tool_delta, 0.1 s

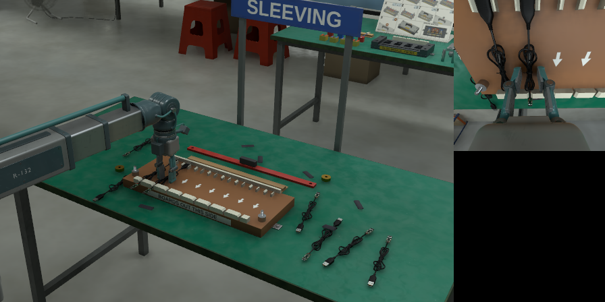R -174 858 1536, 0 100 0, 85 0 -53, 30. Base. Camera 903, 0 45 89, 100 -1 0

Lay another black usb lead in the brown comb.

R501498482
